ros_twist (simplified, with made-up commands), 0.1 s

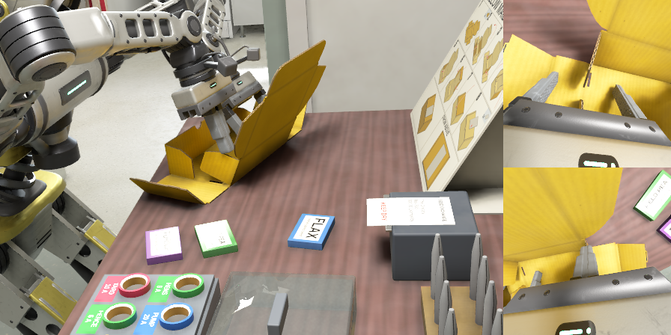R 424 -82 902, 30 -8 -95, -27 -96 -1, 0. L 435 135 838, 61 -17 -77, -27 -96 0, 102. Base. Camera 793 -1135 1377, -27 86 -42, 96 25 -9

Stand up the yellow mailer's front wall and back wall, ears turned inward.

right_twist: {linear: {x: -0.060, y: 0.027, z: -0.018}, angular: {x: -0.07, y: -0.32, z: 0.00}}
right_gripper: {position: 0.001}
left_twist: {linear: {x: 0.000, y: 0.000, z: 0.000}, angular: {x: 0.00, y: 0.00, z: 0.00}}
left_gripper: {position: 0.102}
cmd_vel: {linear: {x: 0.000, y: 0.000}, angular: {z: 0.00}}
